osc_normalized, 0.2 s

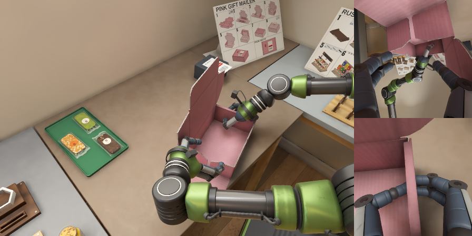R 483 -103 19, 64 -3 -76, 2 -100 5, 4, tips 0 -12 125, 12 9 129, -12 9 129. L 438 151 118, -23 -82 -52, 90 -38 21, 77, tips 0 47 145, 12 -47 146, -12 -46 146. Base. Camera 302 547 692, 36 -59 -72, -85 -53 1

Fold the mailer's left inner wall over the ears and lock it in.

[0.000, 0.000, 0.000, 0.000, 0.000, 0.000, 0.99, 0.000, 0.000, 0.000, 0.000, 0.000, 0.000, 0.000, 0.000, 0.000, -0.004, 0.076, -0.024, 0.084, -0.133, -0.146, 0.15, 0.000, -0.049, -0.067, 0.000, 0.050, -0.066, 0.000, 0.051, -0.067, 0.000, 0.000, 0.000]
